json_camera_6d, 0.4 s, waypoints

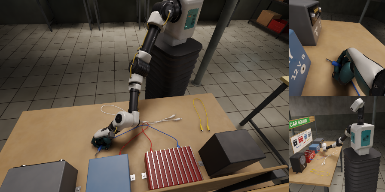R -231 282 709, -14 94 32, -97 -19 12, 3, tips 18 34 105, 18 59 106, 6 44 63, -10 42 57, -22 42 51. Base. Camera 716, 3 -67 -74
{"arm": {"position": [-0.231, 0.282, 0.709], "rotation": [-0.178, 0.297, -0.938, -0.974, -0.189, 0.125], "gripper": 0.003, "thumb": [0.018, 0.034, 0.105], "index": [0.018, 0.059, 0.106], "middle": [0.006, 0.044, 0.063], "ring": [-0.010, 0.042, 0.057], "little": [-0.022, 0.042, 0.051]}, "base": [0.000, 0.000, 0.000]}

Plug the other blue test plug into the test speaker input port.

{"arm": {"position": [-0.230, 0.273, 0.700], "rotation": [-0.179, 0.298, -0.938, -0.974, -0.188, 0.126], "gripper": 0.000, "thumb": [0.020, 0.053, 0.095], "index": [0.022, 0.040, 0.095], "middle": [0.006, 0.044, 0.064], "ring": [-0.011, 0.043, 0.056], "little": [-0.021, 0.041, 0.052]}, "base": [0.000, 0.000, 0.000]}
